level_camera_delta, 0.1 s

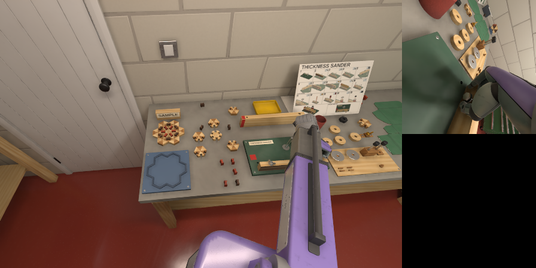R 546 786 450, -2 92 -39, 100 4 4, 16, tips 15 26 122, 15 79 123, 6 36 87, -9 32 80, -18 32 70. Base. Camera 831, 0 80 60, 100 0 0

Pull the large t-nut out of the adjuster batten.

R496501500503500458499t500500500i499496500m500500500r500500499l500500500
